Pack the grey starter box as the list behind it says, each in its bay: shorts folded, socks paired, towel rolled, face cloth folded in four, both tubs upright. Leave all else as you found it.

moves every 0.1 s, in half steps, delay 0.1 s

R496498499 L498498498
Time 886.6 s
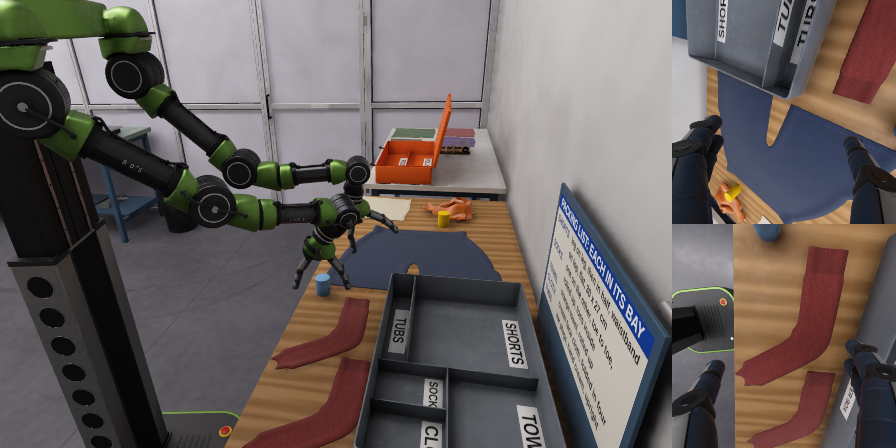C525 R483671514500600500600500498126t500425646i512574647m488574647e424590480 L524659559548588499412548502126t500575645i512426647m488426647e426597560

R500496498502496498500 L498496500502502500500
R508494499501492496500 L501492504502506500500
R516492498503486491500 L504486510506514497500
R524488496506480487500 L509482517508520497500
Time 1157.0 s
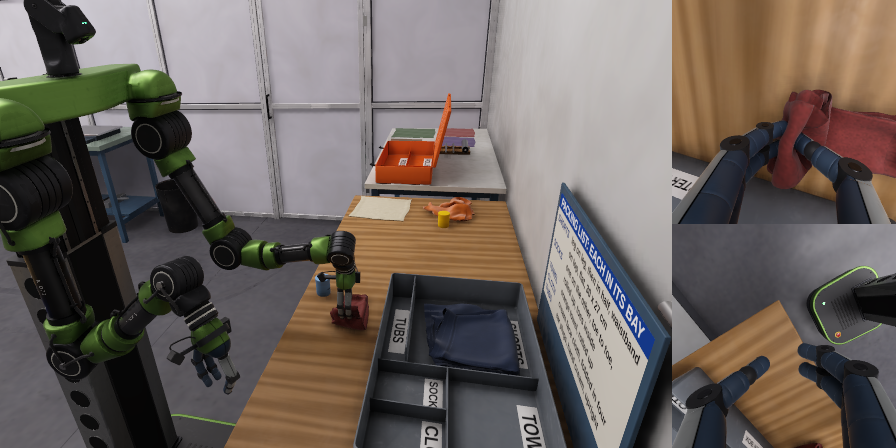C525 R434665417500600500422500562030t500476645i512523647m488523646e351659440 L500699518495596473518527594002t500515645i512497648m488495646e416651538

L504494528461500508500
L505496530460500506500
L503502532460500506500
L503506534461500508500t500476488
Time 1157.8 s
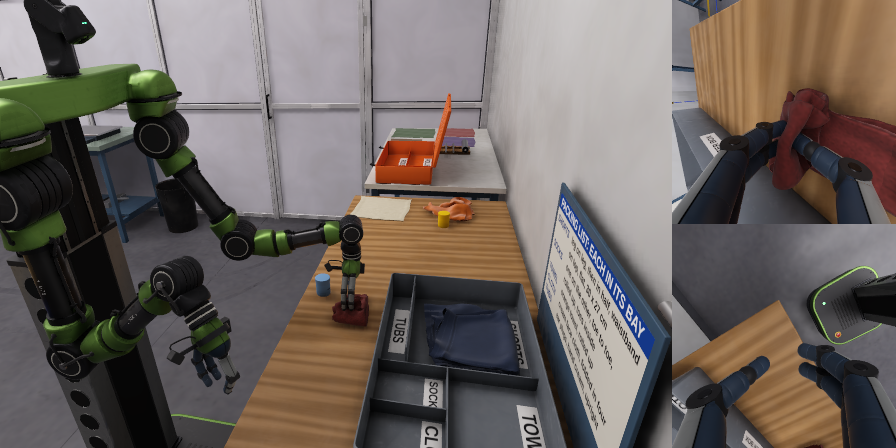C525 R434665417500600500422500562030t500476645i512523647m488523646e351659440 L502700528486572432513570571002t500515644i512496648m488495647e421649550

L502506524474500504500
L501504518480500503500
hold
hold
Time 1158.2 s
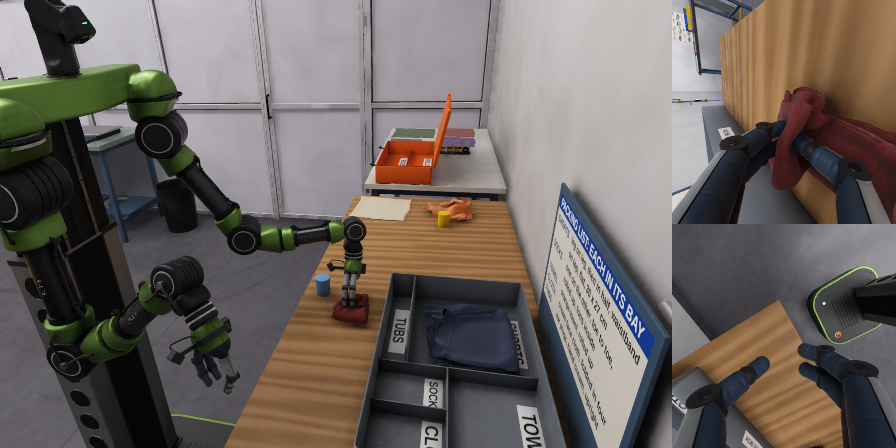C525 R434665417500600500422500562030t500476645i512523647m488523646e351659440 L502701532485560421511580559002t500514644i512496648m488495647e423647554

L498498500498500500500
hold
hold
hold
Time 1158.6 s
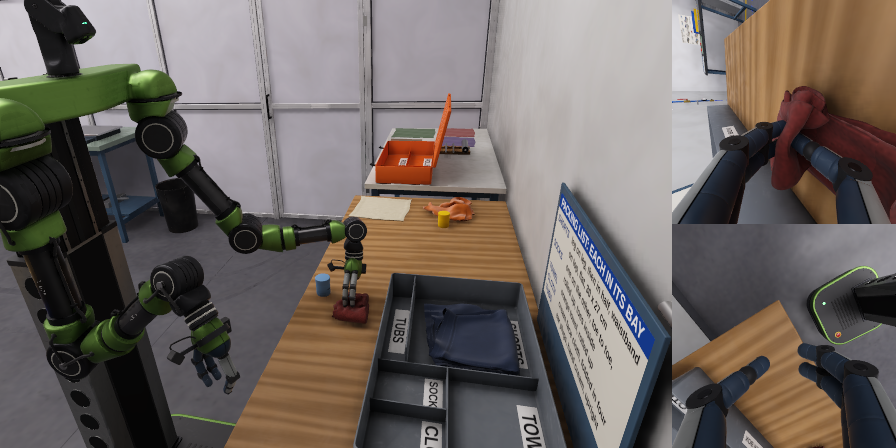C525 R434665417500600500421500562030t500476645i512523647m488523646e351659440 L502701532484558420511581557002t500514644i512496648m488495647e424647554

hold
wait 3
L498506502516500498500t500478490i500522488m500518490
L499510504530500495500t500489495i500508493m500506495
L499506506539500492500t500507500i500486498m500486499
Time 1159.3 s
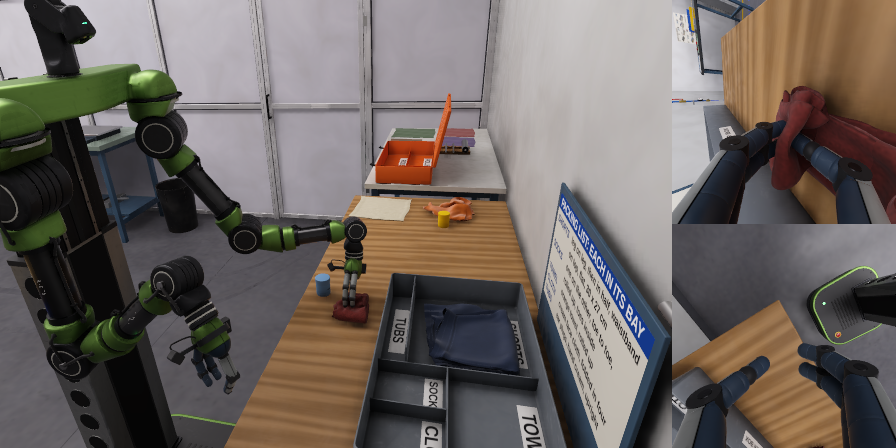C525 R434665417500600500422500562030t500476645i512523647m488523646e351659440 L502702532485565425512576564003t500514644i512496648m488494647e423648553

L499500508543500491500t500517502i500477499m500477500
L499496508543500491500t500520502i500478499m500476500
L499496506543500491500i500480499m500481500
L501496508543500491500t500505500i500490500m500492500
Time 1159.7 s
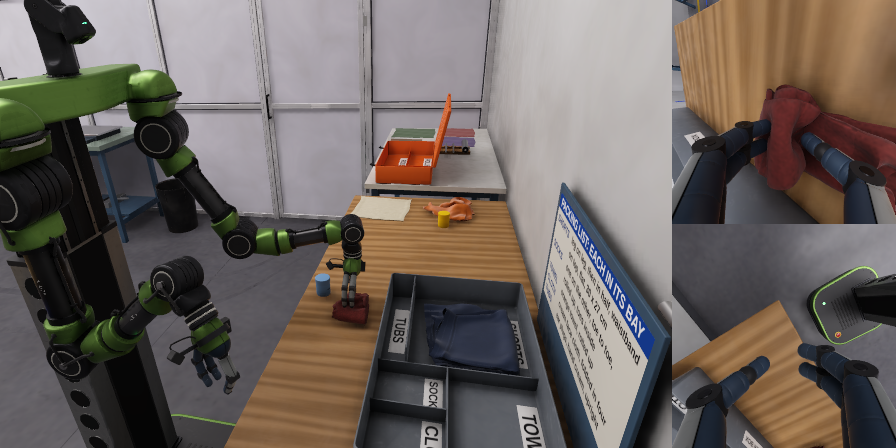C525 R434665417500600500422500562030t500476645i512523647m488523646e351659440 L503702534489583445515556581043t500532645i512473646m488470646e420650549

L501498508543500491500i500496500m500498500
L499500508541500492500m500501500
L499502506541500492500
L499502506543500491500
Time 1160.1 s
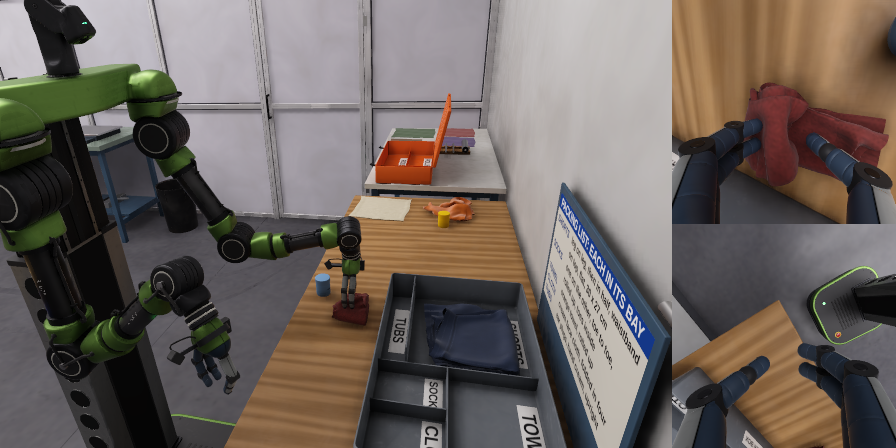C525 R434665417500600500421500562030t500476645i512523647m488523646e351659440 L503703536494595468518533593047t500533645i512469646m488468646e417651544

L501502506543500491500
L501502506543500491500
L499502506539500492500m500501500
L499502506527500494500
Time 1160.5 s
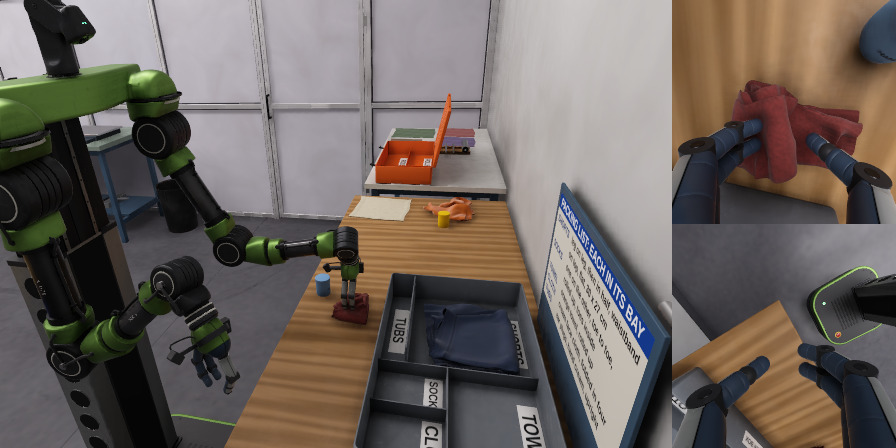C525 R434665417500600500422500562030t500476645i512523647m488523646e351659440 L504703538499600494519507598047t500532645i512469646m488468646e416651540

hold
L499500504
L498500502m500502500
Li500501501
hold
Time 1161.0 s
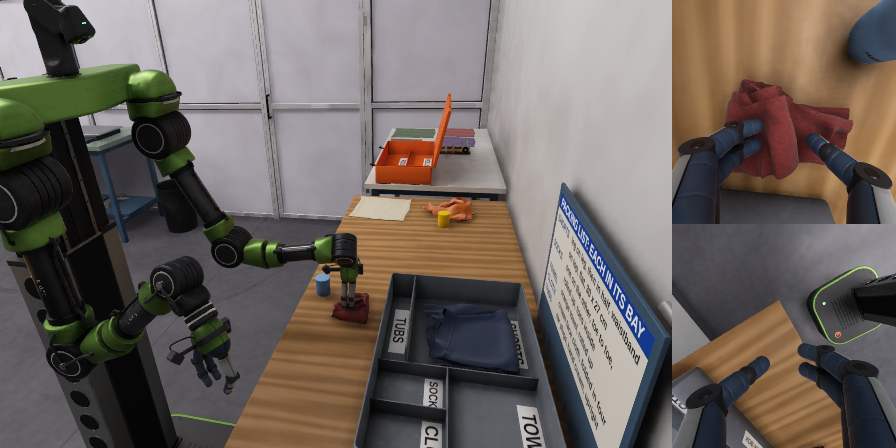C525 R434665417500600500422500562030t500476645i512523647m488523646e351659440 L504704539500600499519501598047t500532645i512469647m488469646e416651540

Lm500501501
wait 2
L498494500502500500500m500501500
L498490500
L498482500504500499500
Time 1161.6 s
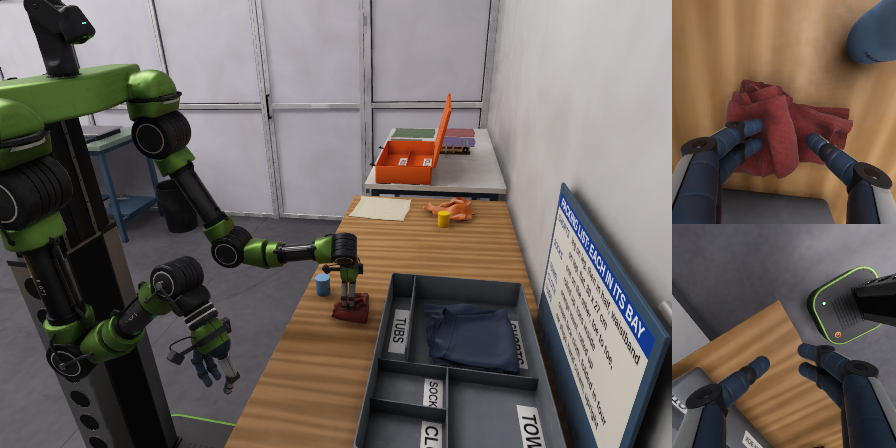C525 R434665417500600500422500562030t500476645i512523647m488523646e351659440 L504703539500600500519500598046t500532645i512469647m488469647e416651539

L498474500i500501499
L498468500504500499500
L498464498504500499500m500500499
L497464494504502499500i500499500
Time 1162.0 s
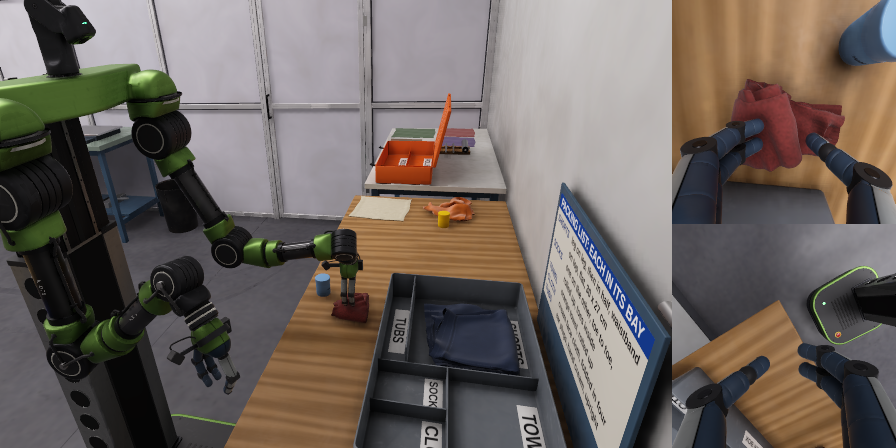C525 R434665417500600500421500562030t500476645i512523647m488523646e351659440 L504698539500600502519498598045t500532645i512470646m488470647e416651539

L496464490506502499500
L495470483508502499500m500499500
L494474475508502499500
L493476471508502499500
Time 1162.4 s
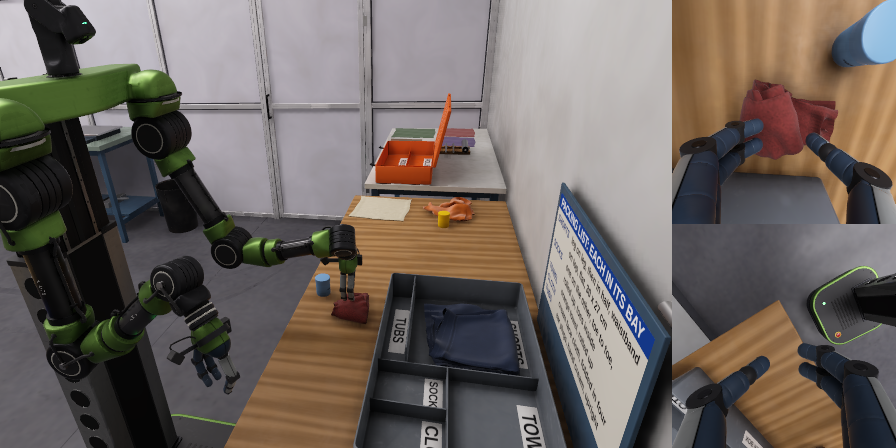C525 R434665417500600500422500562030t500476645i512523647m488523646e351659440 L503693536501600506520494598046t500532645i512469646m488469646e416651537

L493476471508504497500
L492478473510504496500
L492482475508502499500
L493484481506502499500
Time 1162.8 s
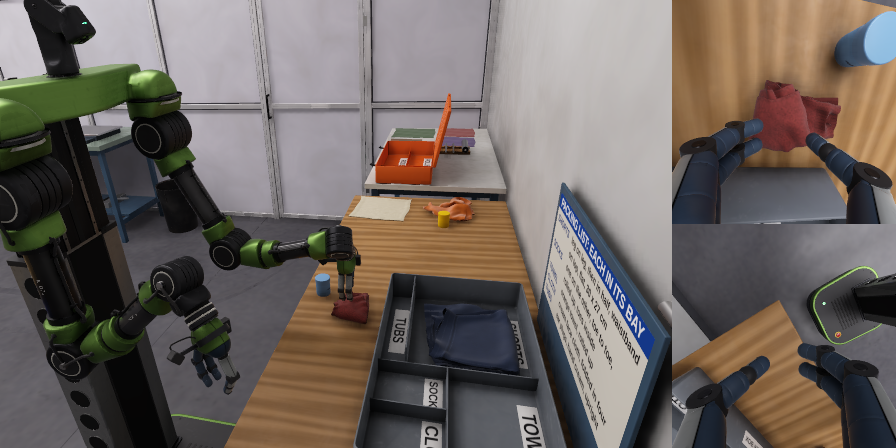C525 R434665417500600500422500562030t500476645i512523647m488523646e351659440 L502689531503599512522488597046t500532645i512469646m488469646e416650535

L496488485504502499500
hold
hold
L498498500
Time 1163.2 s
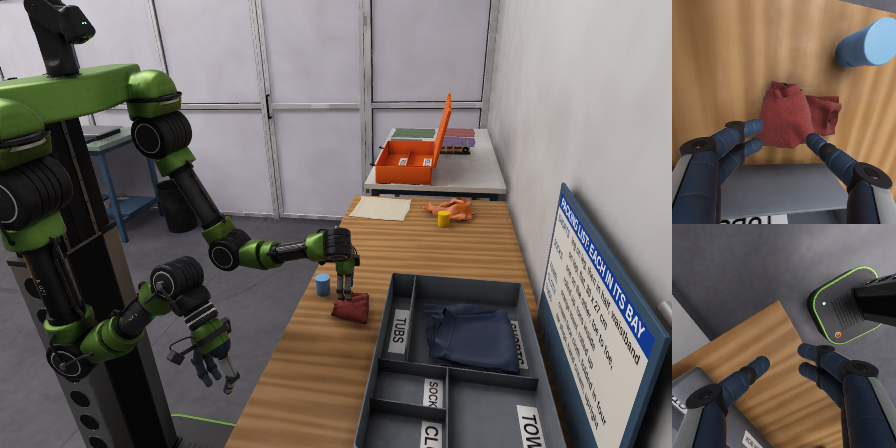C525 R434665417500600500422500562030t500476645i512523647m488523646e351659440 L502687529503599513522486596046t500532645i512469646m488469646e416650534

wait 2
L497504496504502499500t500503500i500497500m500497500
L497512492510504496500
L494522487517506495500i500497500
L494530485521508495500
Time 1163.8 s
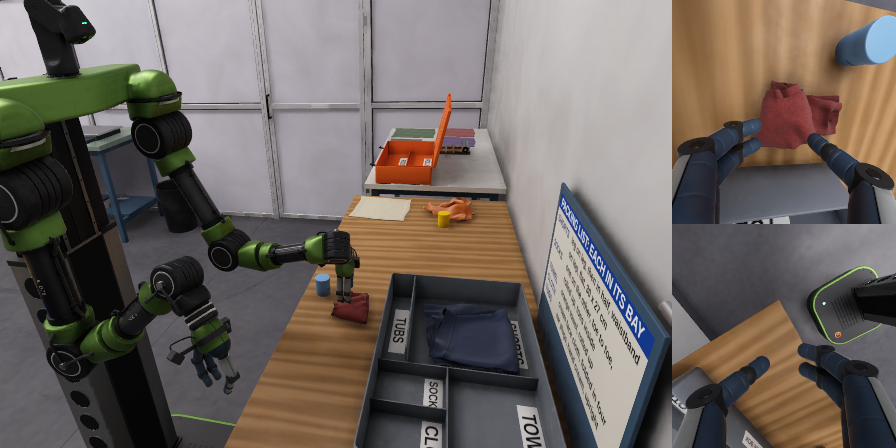C525 R434665417500600500422500562030t500476645i512523647m488523646e351659440 L502689528505598518524481595051t500535645i512467646m488467646e415650533

L494536487519508495500
L496542488514508496500
L497546494508504497500
L498546498
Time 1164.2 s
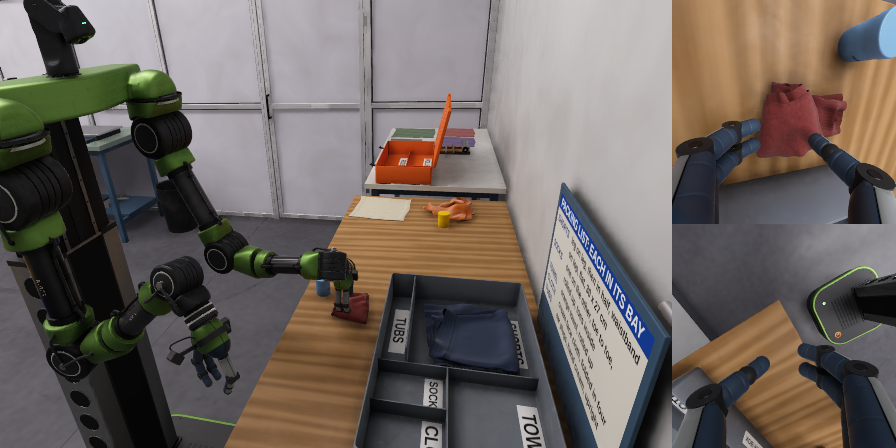C525 R434665417500600500422500562030t500476645i512523647m488523646e351659440 L501697526508596528528471592052t500535645i512466646m488467646e413651531

L498544500
L498540500
L498532500
L498522500
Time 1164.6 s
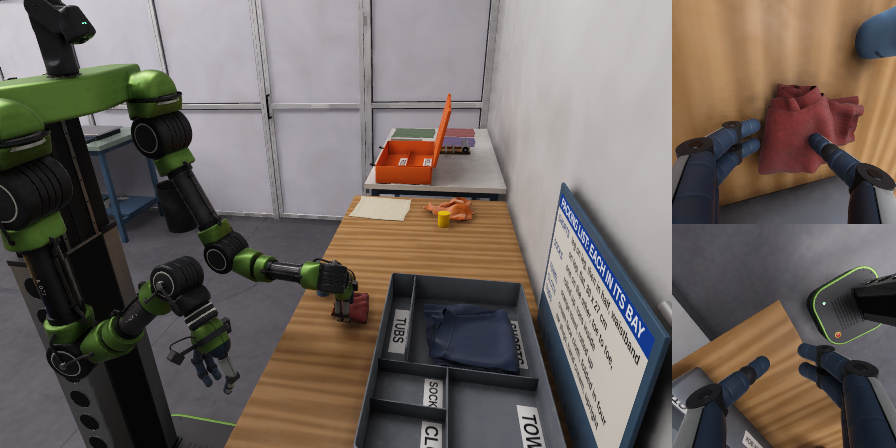C525 R434665417500600500421500562030t500476645i512523647m488523646e351659440 L501704526508596528528471592052t500535645i512466646m488467646e413651531

L498512500
hold
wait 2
L499500504502500500500t500495500i500505500m500505500
L499500506506500497500
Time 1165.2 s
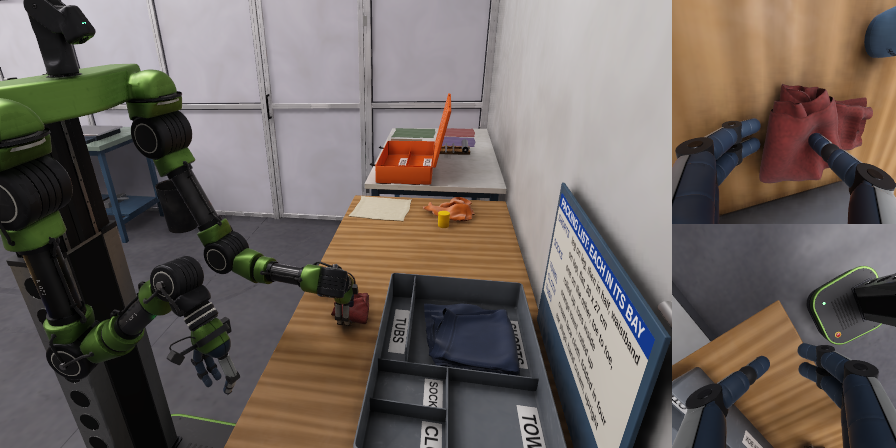C525 R434665417500600500422500562030t500476645i512523647m488523646e351659440 L501706526509596528528471592052t500535645i512466646m488467646e413651531

L501500508508500497500
L501500506508500497500t500495500i500505500m500505500
L501500506508500499500t500495500i500505500m500505500
L501500506508500499500i500505500
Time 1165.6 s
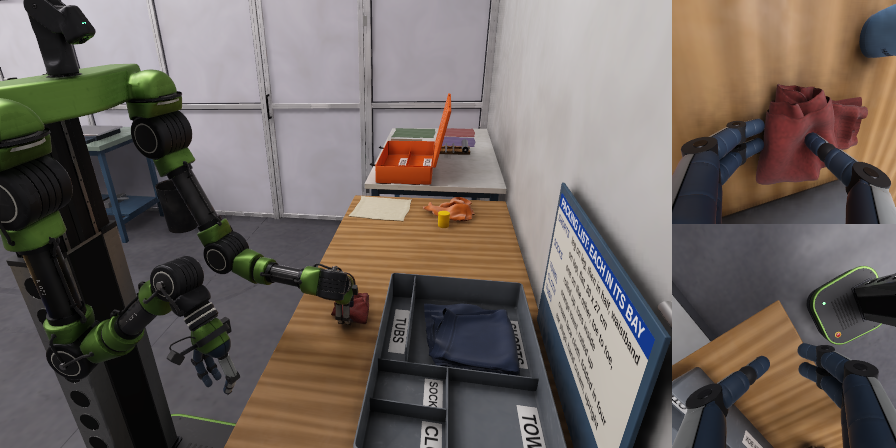C525 R434665417500600500422500562030t500476645i512523647m488523646e351659440 L501706527510594532527466590041t500530645i512472646m488472646e413651530

L501502508508500497500t500495500i500505500m500504500
L501500508508500497500t500495500i500505500m500504500
L499500506508500497500i500505500m500504500
L499500506508500497500t500495500i500505500m500504500
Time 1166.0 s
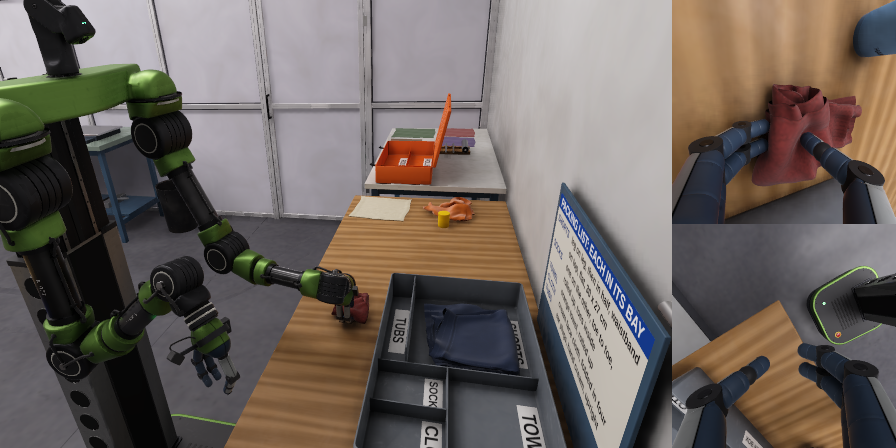C525 R434665417500600500422500562030t500476645i512523647m488523646e351659440 L502706529511592537526462589031t500525645i512477646m488477646e414650530

L499502506508500497500t500495500i500505500m500505500
L501502508508500499500t500495500i500505500
L501502508508500499500t500495500i500505500m500505500
L501502508506500497500t500494500i500506500m500505500
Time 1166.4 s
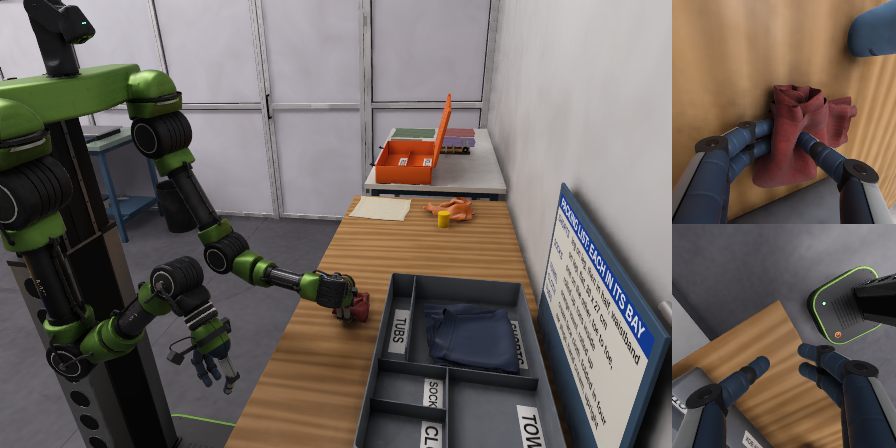C525 R434665417500600500422500562030t500476645i512523647m488523646e351659440 L502706530512590541526457586023t500521646i512481647m488480647e414650529

Lt500494500i500506500m500505500
Lt500498499i500507499m500506499
Li500507499m500506500
Li500507499m500506500
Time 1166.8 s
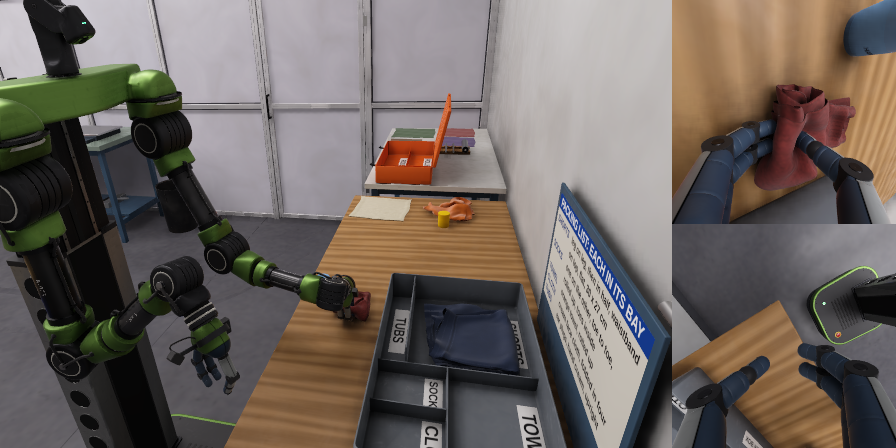C525 R434665417500600500422500562030t500476645i512523647m488523646e351659440 L502707530514589543525455586019t500520646i512485647m488484647e414650529

Li500507499m500506499
Lt500498499i500507499m500507499
Li500507499m500507499
Lt500498499i500507499
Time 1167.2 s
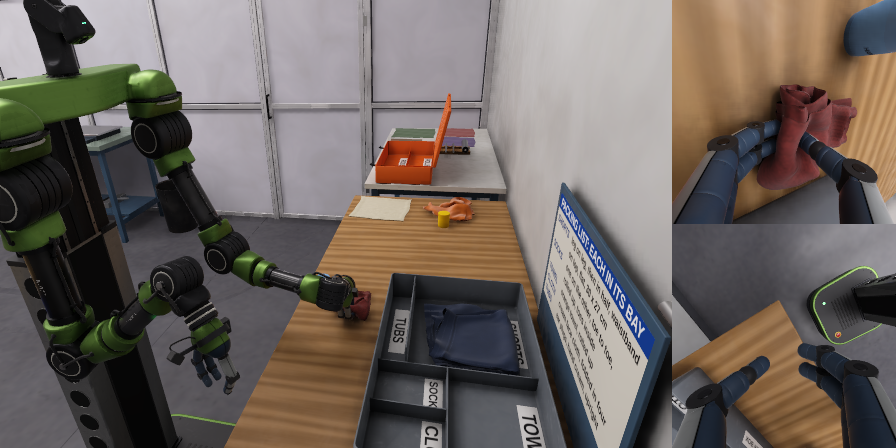C525 R434665417500600500421500562030t500476645i512523647m488523646e351659440 L502707530514589543525455586016t500523646i512490647m488488647e414650529

Lt500498499i500507499m500506499
Li500507499m500506499
Lt500498499i500507499m500506499
Lm500506499
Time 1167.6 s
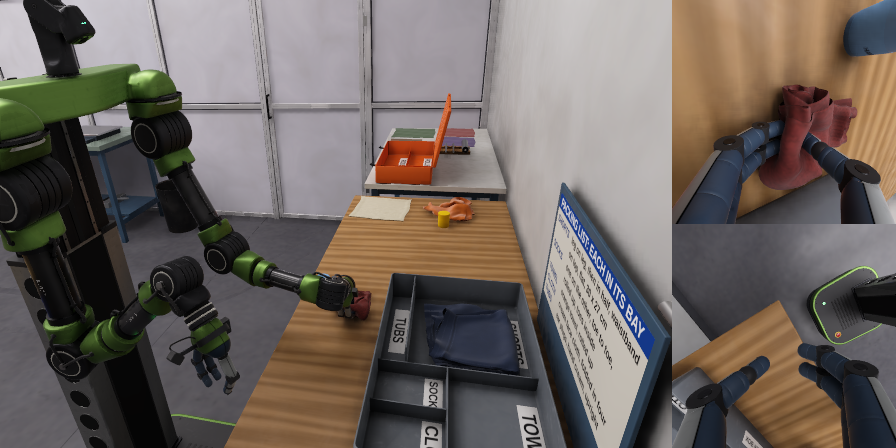C525 R434665417500600500421500562030t500476645i512523647m488523646e351659440 L502707530514589543525455586015t500525646i512494648m488493647e414650529

Lt500498499m500506499
Lt500496499i500504498m500502499
Lt500485495i500511494m500509495
Lt500475491i500518491m500515492
Lt500471488i500520489m500519490
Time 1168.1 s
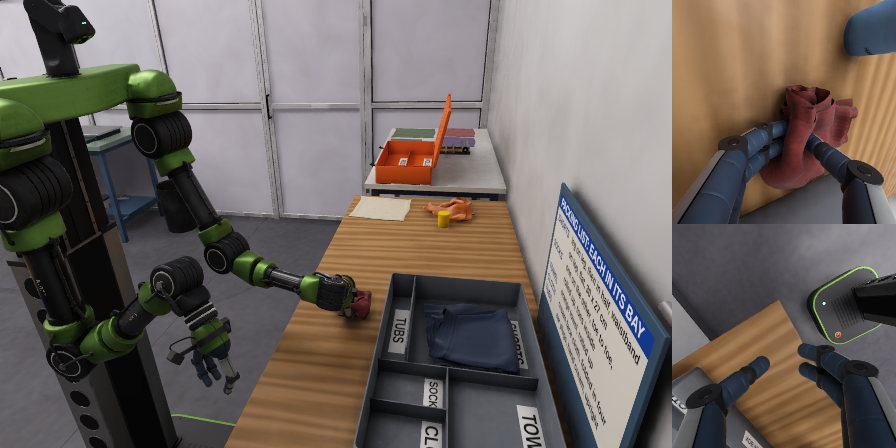C525 R434665417500600500421500562030t500476645i512523647m488523646e351659440 L502707530513589543525455586012t500525646i512497647m488496646e414650529

hold
Lt500474489
hold
L498498502498502502500
L499494504492502503500
L501490506485500504500
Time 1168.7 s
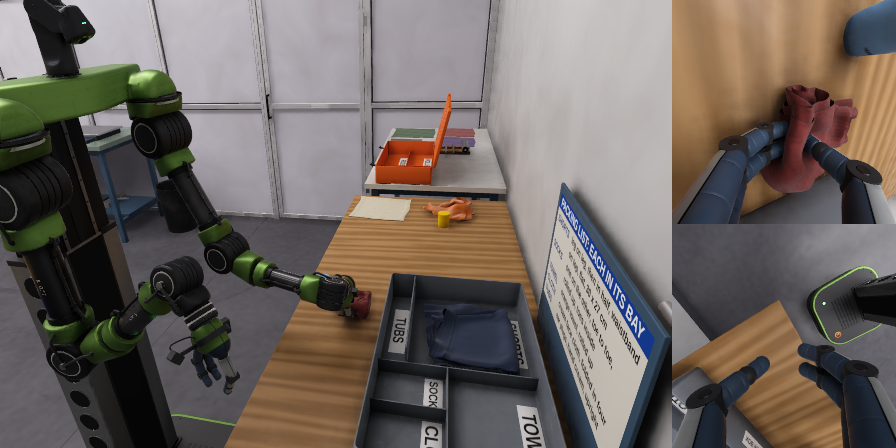C525 R434665417500600500421500562030t500476645i512523647m488523646e351659440 L502707531513590542526456586009t500524645i512498647m488498645e414650530

L502486510477500508500
L502484512471500509500
L502482516465500511500
L502480516463500512500
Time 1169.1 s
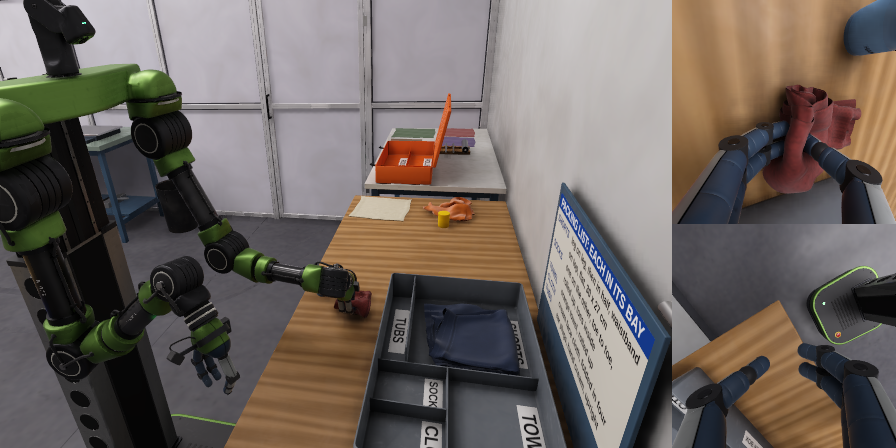C525 R434665417500600500421500562030t500476645i512523647m488523646e351659440 L503705532509595529528470591009t500524645i512498647m488497646e413651533

L502478516461500512500i500520489
L502480516461500512500
L503480518461500510500
L503484520463500510500
